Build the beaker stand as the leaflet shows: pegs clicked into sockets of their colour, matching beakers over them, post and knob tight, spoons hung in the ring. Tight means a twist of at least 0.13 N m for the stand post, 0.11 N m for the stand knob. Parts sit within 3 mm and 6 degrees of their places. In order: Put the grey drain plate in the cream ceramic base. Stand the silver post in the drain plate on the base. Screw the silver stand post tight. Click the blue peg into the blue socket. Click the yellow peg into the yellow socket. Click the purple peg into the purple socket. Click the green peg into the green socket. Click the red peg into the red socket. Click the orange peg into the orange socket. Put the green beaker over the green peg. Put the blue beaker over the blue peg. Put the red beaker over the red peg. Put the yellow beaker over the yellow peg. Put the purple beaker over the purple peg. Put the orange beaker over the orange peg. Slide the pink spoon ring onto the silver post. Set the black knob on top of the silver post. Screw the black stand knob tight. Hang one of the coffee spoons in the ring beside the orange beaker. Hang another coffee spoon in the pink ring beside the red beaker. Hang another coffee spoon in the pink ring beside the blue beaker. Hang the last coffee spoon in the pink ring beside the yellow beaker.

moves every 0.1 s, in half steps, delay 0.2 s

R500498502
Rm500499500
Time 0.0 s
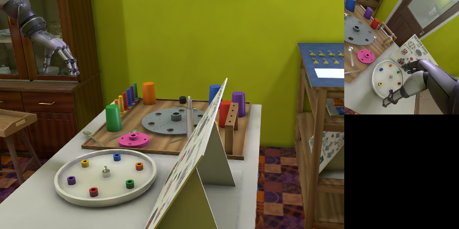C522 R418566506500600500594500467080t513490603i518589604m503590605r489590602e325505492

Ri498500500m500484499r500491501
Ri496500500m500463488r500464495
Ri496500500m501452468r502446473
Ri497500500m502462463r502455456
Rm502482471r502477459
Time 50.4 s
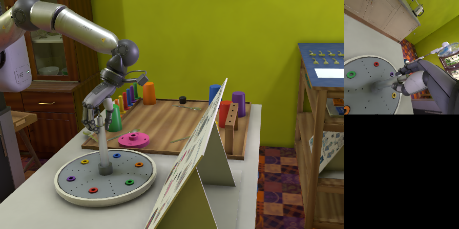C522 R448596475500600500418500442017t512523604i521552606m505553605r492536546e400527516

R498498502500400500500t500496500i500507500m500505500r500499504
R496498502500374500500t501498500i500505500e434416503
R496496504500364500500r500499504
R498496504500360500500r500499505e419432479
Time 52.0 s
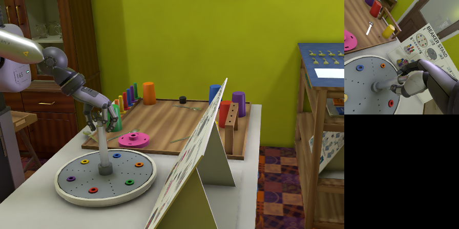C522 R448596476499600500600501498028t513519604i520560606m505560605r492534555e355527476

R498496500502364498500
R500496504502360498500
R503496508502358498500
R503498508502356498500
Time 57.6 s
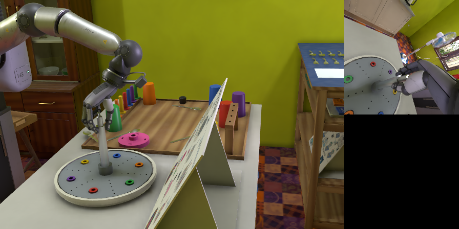C522 R448596475500600500410500456016t513523605i520552605m505553605r492536547e402531516

R498498504500382500500t500496500i500505500m500505500r500499504
R496496504498370500500t500498500e435412515
R496496504498366500500i500503500r500499504
R498498504500366500500r500499505
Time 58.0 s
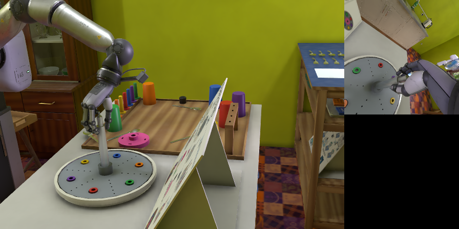C522 R448596475500600500439501421025t513520605i520556605m505558605r492536547e397521520

R498500504500366500500
R498500504500368500500r500499504e427456454
R499500506500368500500
R499500506502368500500
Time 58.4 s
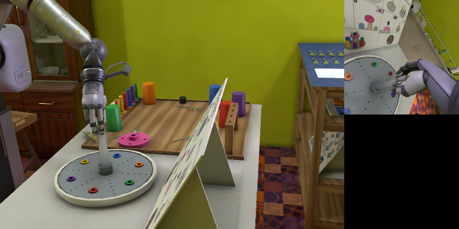C522 R448596475500600500512500401028t512519605i520559605m505560605r492534553e386509519

R498500504500374500500
R500498502500380498500
R500498502500388498500
R500498502500390498500e397650332
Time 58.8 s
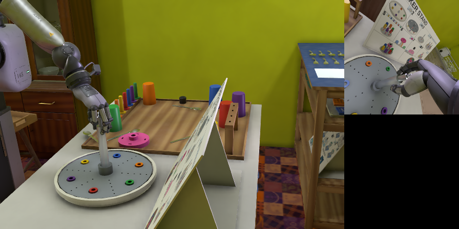C522 R447596476499600501577501436028t512519605i520559605m505560605r492534555e372506504

R500498500500392498500
R498498498500390498500
R496496496500386498500
R496496498500378498500
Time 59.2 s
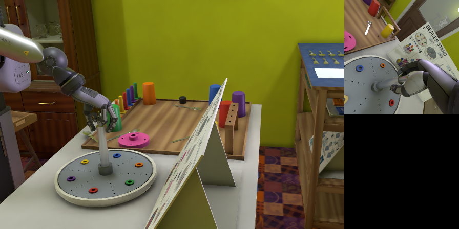C522 R448596476499600500600501495028t512519605i520559605m505560605r492534555e355526477

R498496500500372498500
R500498504502366498500
R503498506502364498500
R503498508502364498500
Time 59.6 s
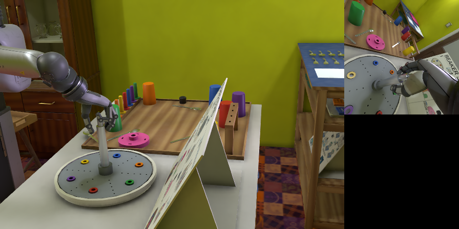C522 R447596475499600499581501559028t512519605i520559605m505560605r492534555e358541471

R501498506502368498500
R499496506502400498500
R499496506
R496496504500478500500
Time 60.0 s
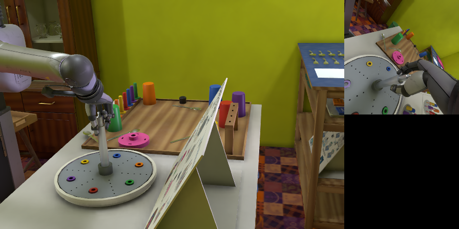C522 R448596475500600499517501599028t512519605i520559605m505560605r492534555e379545479

hold
hold
hold
R500498502500500500500
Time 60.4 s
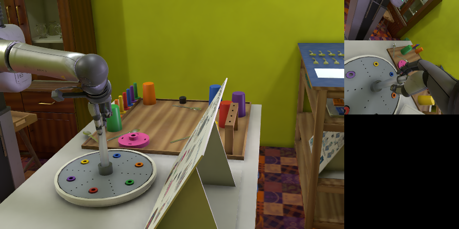C522 R447596476500600500492500600028t512519605i520559605m505560605r492534555e386548484

hold
hold
hold
hold
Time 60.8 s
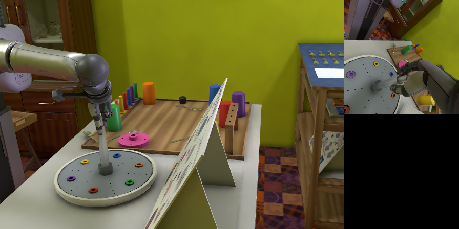C522 R448596476500600500492500600028t512519605i520559605m505560605r492534555e387548484

Rt500506500i500496500m500496500
R496498500498502500500
R496498500498506500500t500506500i500496500m500495500
R496498500498510500500t500501500i500496500m500495500
R496498502500520500500i500496500m500495500
R498498502500534500500i500496500m500501500
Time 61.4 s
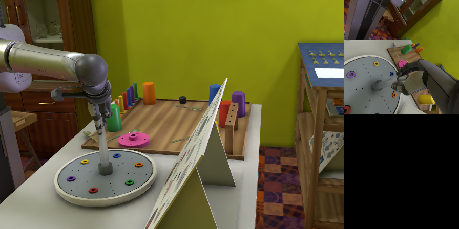C522 R447596475500600500494500600019t512523605i520555605m505555605r492534555e386548484

R498498500500556500500i500495500m500501500
R498498500500584500500i500497500e410482449
R498498500500608500500t501507498i499498499m500496499
R498498500500624498500t501512497i498496498m500493498r500500498
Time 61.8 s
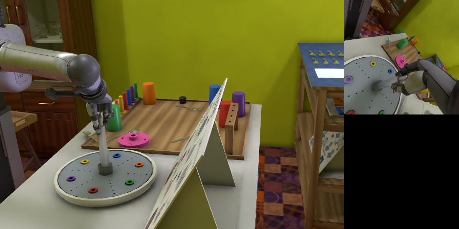C522 R447596475500600499516501599018t512523605i521552606m505556606r492534555e380546480

R500498500500628498500t501515495i498494497m500490496
R502498502500630496500t501512496r500500497
R502498500500628496500i498492497e427462494
R502498500500622496500i498492498r500500498
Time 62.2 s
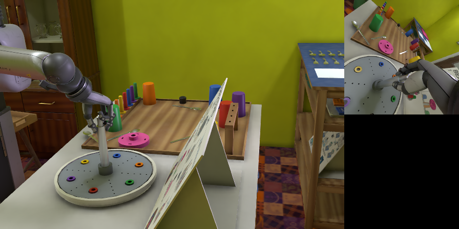C522 R447596476498600499575502566014t513527604i520553605m505556606r492534554e362542472

R502498502500614496500t500511497r500500498e495392549
R502498500500610496500r500500498
R500498496500612496500t499510497i499495498m500492497r500500498
R497498494500616498500t500508498i499497499m500494499r500500498
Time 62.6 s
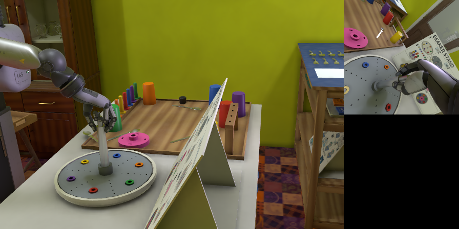C522 R447596476499600499600501502014t513526604i520551605m505555605r492534551e354532474

R497498494500620498500t500510497i499496499m500493498r500500498
R497498494500624498500t500512496i499494498m499492497r500501498
R497498494498626498500m499491497
R495498494498630498500r500501499
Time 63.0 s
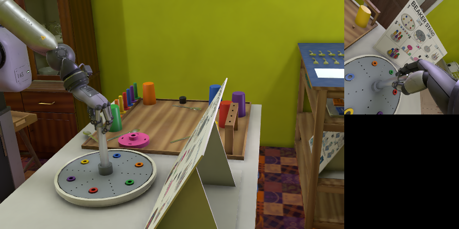C522 R448596476499600500580501440015t514526604i520552605m506555606r492534549e369507499

R496498496498630498500t498513496m500493497r500501499
R494498499498632498500
R494500501500632500500e569558525
R494500503502630500500i499496499m500497499
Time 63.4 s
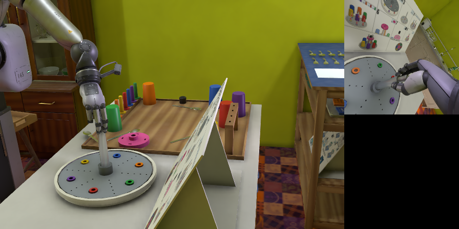C522 R448596475500600500519499402015t514524604i520551605m505552605r492535547e384507520

R494500503502630500500
R494500503502630500500
R494500505502630502500
R494500505504608502500t502516495i499497499m500495498r500501500
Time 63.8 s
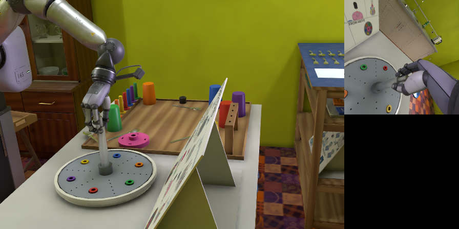C522 R448596475501600499447499415015t512524605i520550605m505552605r492536547e395517523

R494500505504568502500
hold
hold
R494500505
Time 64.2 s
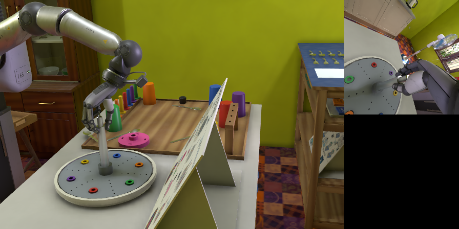C522 R448596475500600499410500456015t511524604i520550605m505553605r492537547e403531519

hold
Rt502512497i499497499m500495498
Rt501504499i500499499m500498499
R494500505504496502500t500499500i500501500m500501500
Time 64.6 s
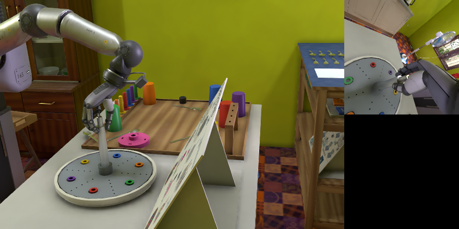C522 R448596475500600499409500458015t511524604i520551605m505553605r492537547e403532518

R494500505504488502500t500498500i500502500m500502500e493488495
R496500504504474500500t500497500i500504500m500504500
R498500502502440500500t500497500i500505500m500505500
R498500502502406500500t500496500i500506500m500505500r500498503
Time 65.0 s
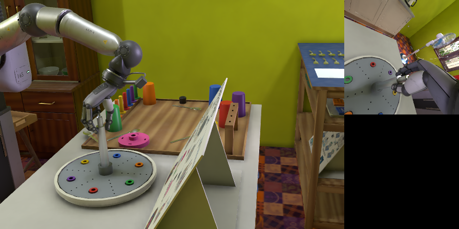C522 R447596475500600500411500454019t512522605i520552605m505555605r492537547e403532518

R498498504500380500500t501498500m500503500r500498505e449410530
R496496504500370500500r500498505
R496496504500368500500i500502501r500499505
R498498504500366500500t500501500r500499504
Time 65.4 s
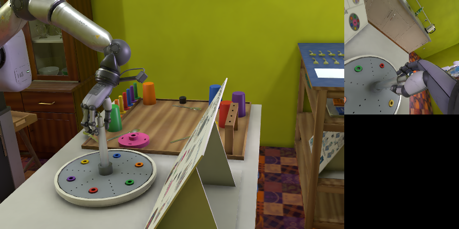C522 R447596475500600500446500416028t512518605i520558605m505560605r492535550e398521522

R498498504500366500500t500501500e427442474
R498500504502366500500
R499500506502368500500
R498500504502368498500
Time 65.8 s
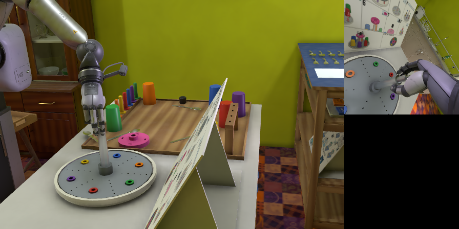C522 R447596475499600500521500402028t512519605i520560606m505560605r492534555e387509522

R498498504502374498500
R500498504500382498500
R500500502500386498500
R502500502500388498500e394652322
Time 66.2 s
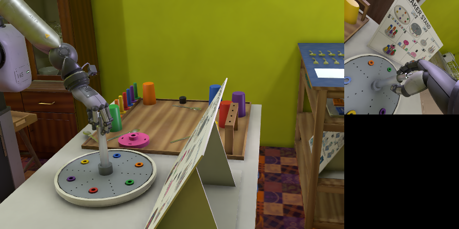C522 R447596476499600501582502443028t512519605i520560606m505560605r492534555e373506506

R500498500500388498500
R498496496500386498500
R496496496500380498500
R496496498502374498500
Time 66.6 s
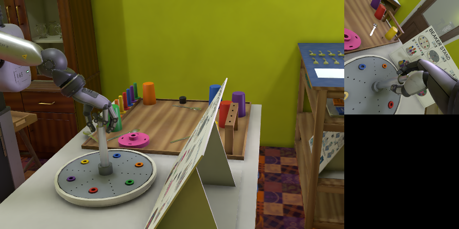C522 R448597476499600500600501504028t512519605i520560606m505560605r492534555e356526477

R498496500502368496500
R500498504504366496500
R503498506504364496500
R503498508502364498500
